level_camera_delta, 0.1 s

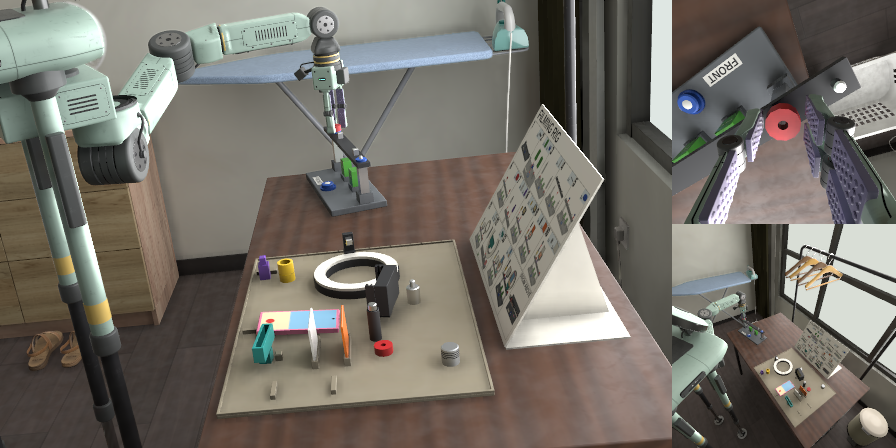R -71 581 2094, 0 100 0, 35 0 94, 36. Base. Camera 1497, -4 38 93, 99 11 0

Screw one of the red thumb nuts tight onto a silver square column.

R500500500500483500483 B500500500
